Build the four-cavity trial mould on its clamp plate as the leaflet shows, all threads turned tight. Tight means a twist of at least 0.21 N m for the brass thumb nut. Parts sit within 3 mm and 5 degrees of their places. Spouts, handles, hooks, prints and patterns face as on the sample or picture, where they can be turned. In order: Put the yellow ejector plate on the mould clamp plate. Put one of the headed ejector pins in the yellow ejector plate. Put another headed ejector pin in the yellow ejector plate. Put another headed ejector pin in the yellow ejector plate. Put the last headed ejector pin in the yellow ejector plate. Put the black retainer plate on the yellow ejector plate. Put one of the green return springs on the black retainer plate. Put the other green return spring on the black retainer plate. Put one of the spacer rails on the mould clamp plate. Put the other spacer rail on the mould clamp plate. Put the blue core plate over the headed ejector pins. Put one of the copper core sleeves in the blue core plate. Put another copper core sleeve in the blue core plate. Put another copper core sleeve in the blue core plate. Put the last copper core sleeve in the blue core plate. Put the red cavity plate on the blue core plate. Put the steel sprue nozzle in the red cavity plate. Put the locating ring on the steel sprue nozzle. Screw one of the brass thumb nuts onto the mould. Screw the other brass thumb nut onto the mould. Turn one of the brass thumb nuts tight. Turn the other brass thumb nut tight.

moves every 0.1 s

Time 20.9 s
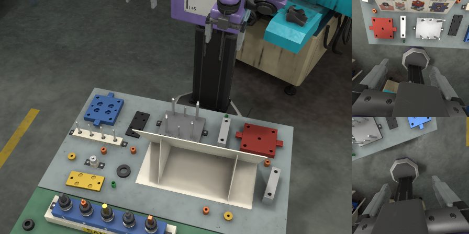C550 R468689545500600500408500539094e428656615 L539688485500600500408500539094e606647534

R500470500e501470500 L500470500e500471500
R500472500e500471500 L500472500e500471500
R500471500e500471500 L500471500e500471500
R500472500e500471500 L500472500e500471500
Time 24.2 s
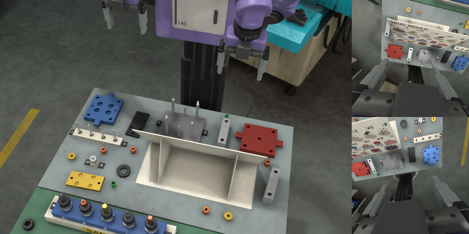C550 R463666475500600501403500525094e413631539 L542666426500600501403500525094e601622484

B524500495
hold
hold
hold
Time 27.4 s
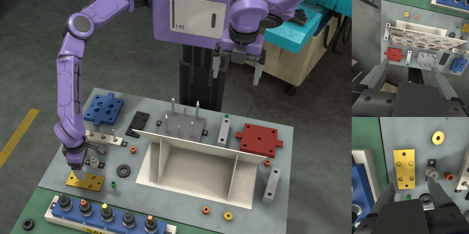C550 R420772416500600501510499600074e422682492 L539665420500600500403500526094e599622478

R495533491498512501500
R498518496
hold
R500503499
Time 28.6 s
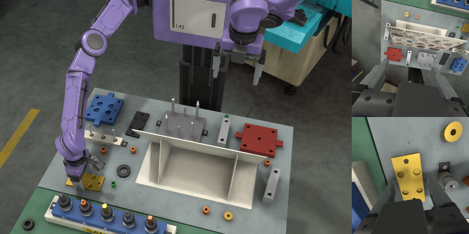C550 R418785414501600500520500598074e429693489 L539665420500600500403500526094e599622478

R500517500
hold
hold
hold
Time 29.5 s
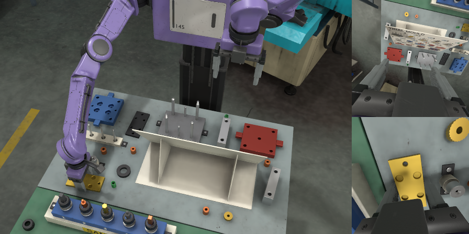C550 R418789414501600501521499598058e433698488 L539665420500600500403500526094e599622478

R500500500500500500490
R500500500500500500490
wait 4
R500495500
R501487501500499500500
R503473505499497500500
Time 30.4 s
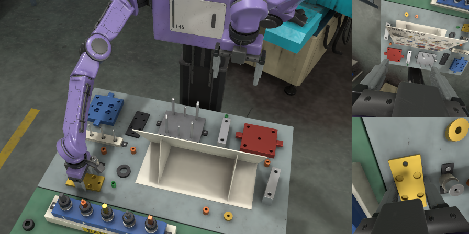C550 R418787414501600501520499598058e432697488 L539665420500600500403500526094e599622478

R508459511500493500500e463452513
R517450523500488500500e455442521
R526448535500482500500
R534450544500478500500
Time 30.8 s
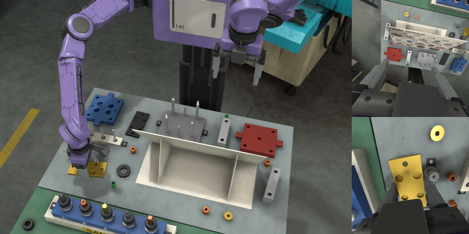C550 R423773420500600500507500600058e420681493 L539665420500600500403500526094e599622478

R540455549501475499500
R544460550501474499500e476460528
R548464549501473499500e481469526
R550468546501473500500
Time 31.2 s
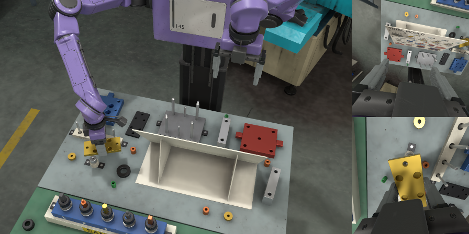C550 R437760435500600500480500598058e411666503 L539665420500600500403500526094e599622478

R553470545501473500500
R556472543501473500500
R560473541501473500500e503480505
R563476539501473500500
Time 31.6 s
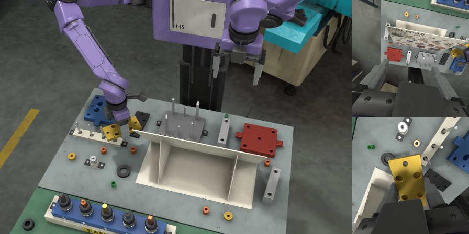C550 R455752448500600500452500588058e410658507 L539665420500600500403500526094e599622478

R565478537500473500500
R567481535500473500500e520485487
R568482533500473500500e524487483
R569483532501473500500e529489479
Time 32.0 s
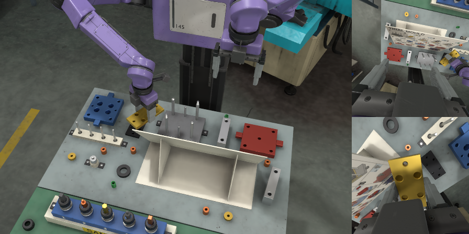C550 R476746459500600500429500571058e415653504 L539665420500600500403500526094e599622478

R569484530501474500500e533489477
R567490530501474500500e537492476
R564499530500475499500e538498475
R554517529500477499500e538510473
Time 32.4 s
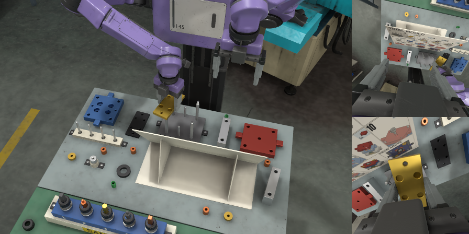C550 R496744468499600501412499548058e426650497 L539665420500600500403500526094e599622478

R543535527500479499500e534519473
R528548522500483499500e528528475
R517552516500486499500e521531479
R508544510500490499500e514528485
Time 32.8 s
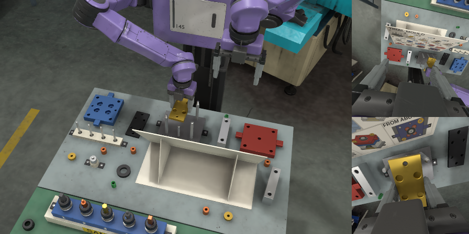C550 R506757474499600501405499531058e435657488 L539665420500600500403500526094e599622478

R504533506500493500500e508522490
R501519503500496500500e504513495
hold
hold
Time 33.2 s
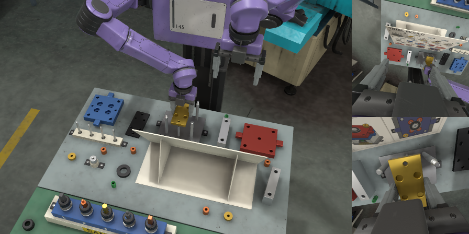C550 R506764475500600501404499526058e437663486 L539665420500600500403500526094e599623478

hold
hold
R500502501
R500504501
R500509501
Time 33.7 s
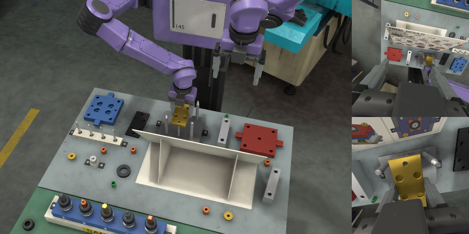C550 R506765476499600501404499526058e438663486 L539665420500600500403500526094e599623478

R500512501
R500514500
R500512500
R500511500
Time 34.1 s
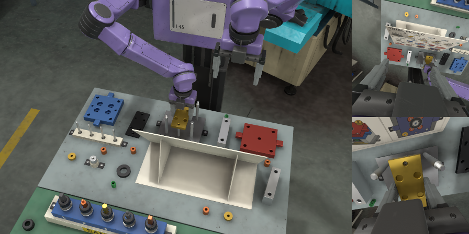C550 R506769476499600501404499527058e439665485 L539665420500600500403500526094e599623478

R500511500
R500514500e503512497
R500517500e501514497
R500522500e504518496
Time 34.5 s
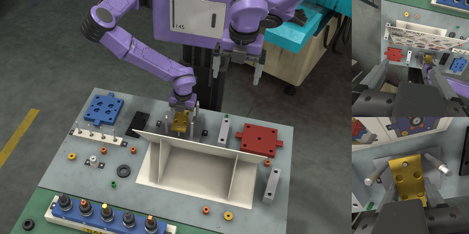C550 R506773476499600501404499526058e440668484 L539665420500600500403500526094e599622478

R500526500e505519496
R500525500e505518496
R500521500
R500515500
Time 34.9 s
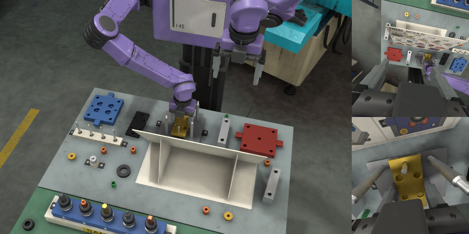C550 R506782476499600501404499526058e441674483 L539665420500600500403500526094e599622478

R500511500
hold
hold
hold
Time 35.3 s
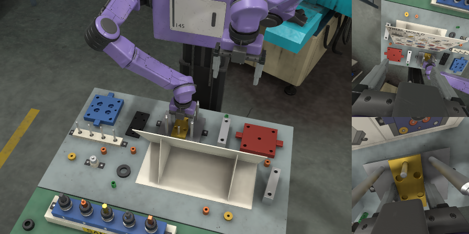C550 R506784476499600501404499526058e442676482 L539665420500600500403500526094e599622478

R500496500500500500510 L500495500
R500496500500500500508
hold
hold
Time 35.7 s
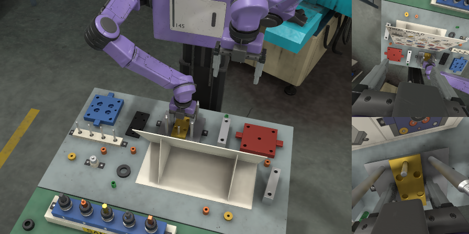C550 R506783476499600501404499526068e442675482 L539664420500600500403500526094e599621478

R500499501
R500495500
R499488500
R497478501
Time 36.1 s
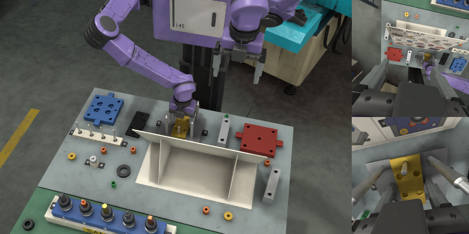C550 R506781475499600500404499526066e442674482 L539664420500600500403500526094e599621478

R492469503e485478507
R478462505e470471515
R461459508500499500460e456468524
R444462509500499500460e443468535
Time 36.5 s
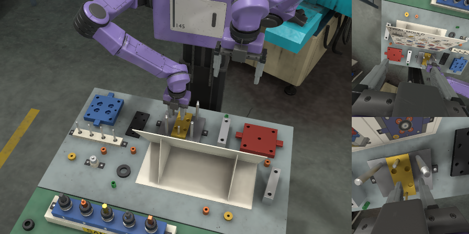C550 R499769477499600500403499526026e434666486 L539664420500600500403500526094e599622478

R434468509500500500488e438473543
R428475505e436481551
R425480500e439488557
R424483494e444494560
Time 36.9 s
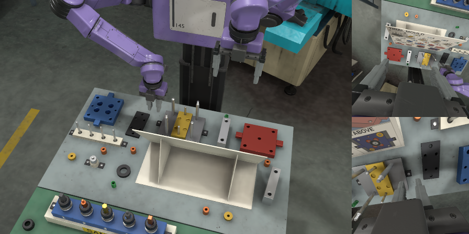C550 R477761478500600500404500526024e415659501 L539664420500600500403500526094e599621478

R424486489e451498561
R424488486e458504560
R424489483e464508557
R423490482
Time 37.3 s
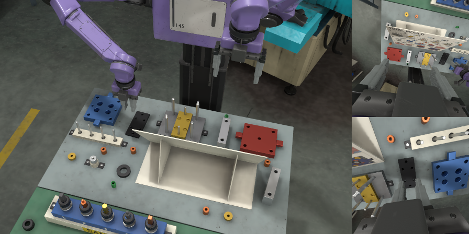C550 R453757474500600500404500526024e400659521 L539664420500600500403500526094e599621478

R423491480
R423494480
R425498480500499500500e488514530
R431506481e491515519
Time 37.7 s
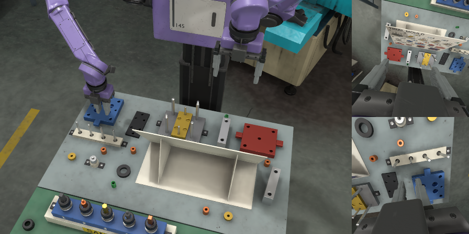C550 R433755469500600500403500526024e394663534 L539664420500600500403500526094e599621478

R441515484e495513509 L500500500
R459520489e497511500
R476520494
R490514498
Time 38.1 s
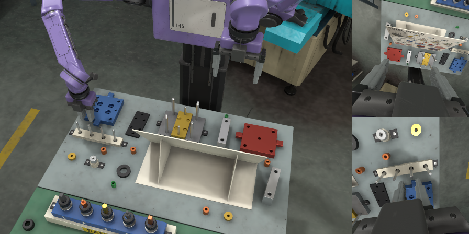C550 R418760465501600500403501525024e393667536 L539664420500600500403500526094e599621478

R496507499
hold
hold
hold
hold
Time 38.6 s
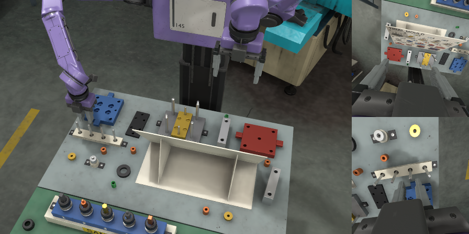C550 R417762465500600500403500525024e393667535 L539664420500600500403500526094e599621478

hold
R501501500
R501503500
R501504500
R500504500
